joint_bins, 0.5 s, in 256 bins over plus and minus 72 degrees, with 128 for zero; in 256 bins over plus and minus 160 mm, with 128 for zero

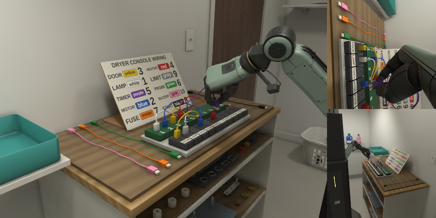R joints 61 1 132 -28 -87 -27, 196 -454 1019, -52 -35 -78, 54 -84 2, 0, tips 15 46 148, 24 70 150, 8 54 76, -13 51 67. Torso joints 697. Base. Camera 949 -103 1267, -76 -57 -32, -60 80 0

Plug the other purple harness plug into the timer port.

115 155 93 86 116 189 0 128 128 128 128 128 128 128 128 128 128 128 128 128 128 128 128
